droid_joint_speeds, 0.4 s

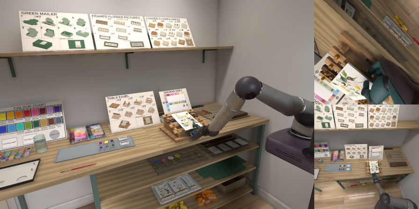R joints -74 66 -36 101 -117 27 -5, 586 288 78, 98 4 19, 19 -8 -98, 0, tips 18 36 106, 19 53 108, 6 45 62, -10 43 56, -22 42 51. Torso joints 690. Base. Camera -370 938 580, 89 -36 -27, -39 -92 -4

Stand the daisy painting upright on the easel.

[0.00, 0.00, -0.01, -0.01, 0.03, -0.04, -0.04, 1.00, 0.000, 0.000, 0.000, 0.000, 0.000, 0.000, 0.000, 0.000, 0.000, 0.000, 0.000, 0.000, 0.000, 0.000, 0.000, 0.000, 0.000, 0.000, 0.000]
